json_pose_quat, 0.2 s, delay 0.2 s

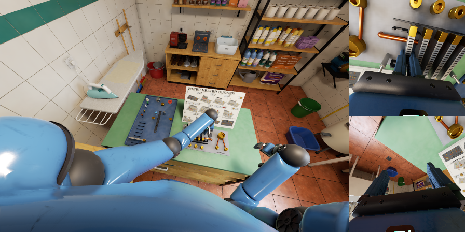R 390 -410 1106, 37 -23 -90, 53 85 1, 94. L 534 -106 930, 0 0 -100, -5 100 0, 11. Base. Camera 100 16 1718, 55 13 -82, 23 -97 0
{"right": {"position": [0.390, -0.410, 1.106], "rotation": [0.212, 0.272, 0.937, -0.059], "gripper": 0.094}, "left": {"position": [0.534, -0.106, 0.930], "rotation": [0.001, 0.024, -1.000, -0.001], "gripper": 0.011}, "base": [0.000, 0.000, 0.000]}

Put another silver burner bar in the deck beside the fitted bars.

{"right": {"position": [0.389, -0.410, 1.107]}, "left": {"gripper": 0.026}}
